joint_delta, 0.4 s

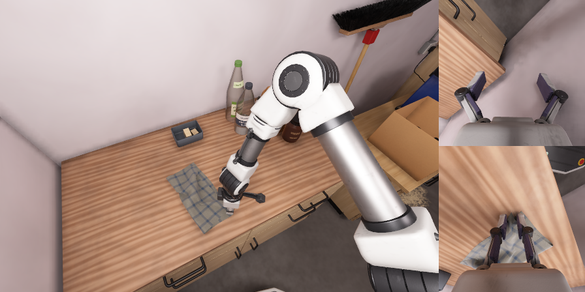R joints 130 39 123 -91 -23 47, 412 -395 18, 0 0 -100, -21 98 0, 20. L joints 123 -17 68 11 -54 8, 661 97 148, 0 0 -100, 0 100 0, 96. Torso joints 750. Camera 370 -128 744, 19 -57 -80, -95 -33 1

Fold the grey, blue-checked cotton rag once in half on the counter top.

R499496493524503479485
